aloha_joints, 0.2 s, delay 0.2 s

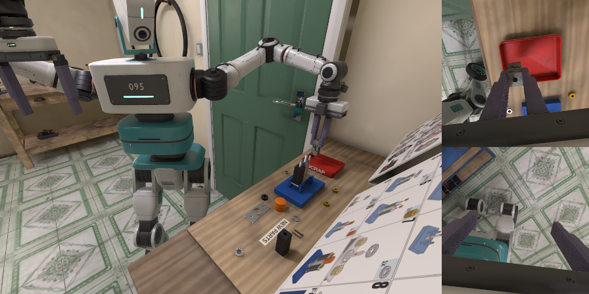R joints 132 44 -87 114 -48 105 -103, 304 -166 1158, 0 0 -100, 0 -100 0, 128. L joints 66 140 -81 107 106 -79 -79, 80 633 950, 0 0 -100, 72 70 0, 22. Torso joints 343. Camera 784 307 1309, -88 -6 -48, -5 100 -2
[1.150, 2.450, -1.410, 1.867, 1.847, -1.372, -1.381, 0.17, 2.302, 0.768, -1.520, 1.997, -0.837, 1.828, -1.796, 1.00, 0.343]

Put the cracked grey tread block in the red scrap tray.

[1.173, 2.421, -1.519, 1.877, 1.797, -1.284, -1.367, 0.00, 2.302, 0.769, -1.520, 1.997, -0.837, 1.828, -1.796, 1.00, 0.343]
